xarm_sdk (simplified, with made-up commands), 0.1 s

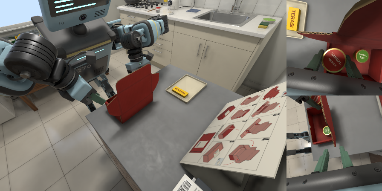R 588 -162 228, -4 43 -90, 100 1 -4, 30. L 539 89 119, 34 -2 -94, -8 -100 -1, 57. Base. Camera 928 -247 532, -55 46 -70, 68 73 -5
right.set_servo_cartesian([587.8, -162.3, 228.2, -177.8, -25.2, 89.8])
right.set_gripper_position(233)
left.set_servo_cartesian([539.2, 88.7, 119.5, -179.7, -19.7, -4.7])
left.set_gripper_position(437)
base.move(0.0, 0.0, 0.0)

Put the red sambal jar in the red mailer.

right.set_servo_cartesian([587.8, -162.4, 228.2, -177.8, -25.3, 89.8])
left.set_servo_cartesian([543.8, 58.0, 91.5, -179.7, -20.1, 0.3])
left.set_gripper_position(360)
base.move(-0.1, -0.1, 0.0)
